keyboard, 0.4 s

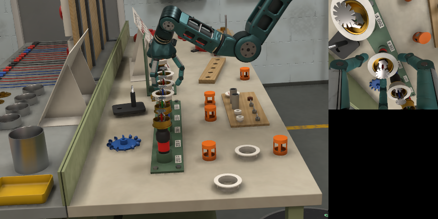R -37 526 1661, 0 100 0, 53 0 -85, 79, tips 0 -48 152, 41 24 152, -41 24 152. Base. Camera 668, -2 35 94, 100 7 0

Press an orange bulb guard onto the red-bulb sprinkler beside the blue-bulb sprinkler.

> r8 z3
